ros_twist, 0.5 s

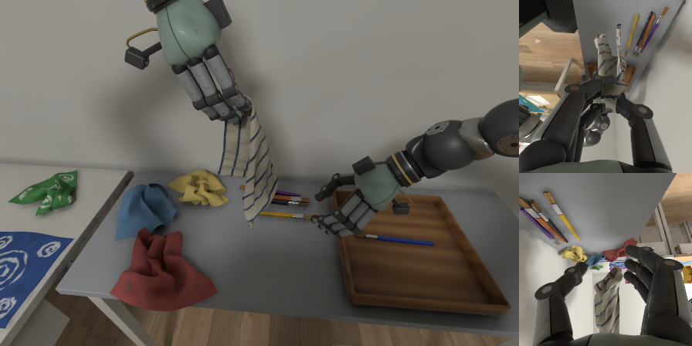R 487 -93 162, 0 71 -71, -100 0 0, 56, tips 0 -37 145, 23 36 146, 0 36 146, -23 36 147. L 484 78 375, -1 -41 -91, 100 -1 0, 0, tips 0 5 145, 23 6 144, 0 -10 150, -23 4 144. Base. Camera 139 7 552, 75 7 -65, 9 -100 0

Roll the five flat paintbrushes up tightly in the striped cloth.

right_twist: {linear: {x: 0.000, y: 0.000, z: 0.000}, angular: {x: 0.00, y: 0.00, z: 0.00}}
right_gripper: {position: 0.056}
right_thumb: {thumb_x: 0.000, thumb_y: 0.000, thumb_z: 0.000}
right_index: {index_x: 0.000, index_y: 0.000, index_z: 0.000}
right_middle: {middle_x: 0.000, middle_y: 0.000, middle_z: 0.000}
right_ring: {ring_x: 0.000, ring_y: 0.000, ring_z: 0.000}
left_twist: {linear: {x: 0.000, y: 0.000, z: 0.000}, angular: {x: 0.00, y: 0.00, z: 0.00}}
left_gripper: {position: 0.000}
left_thumb: {thumb_x: 0.000, thumb_y: 0.000, thumb_z: 0.000}
left_index: {index_x: 0.000, index_y: 0.000, index_z: 0.000}
left_middle: {middle_x: 0.000, middle_y: 0.000, middle_z: 0.000}
left_ring: {ring_x: 0.000, ring_y: 0.000, ring_z: 0.000}
cmd_vel: {linear: {x: 0.000, y: 0.000}, angular: {z: 0.000}}
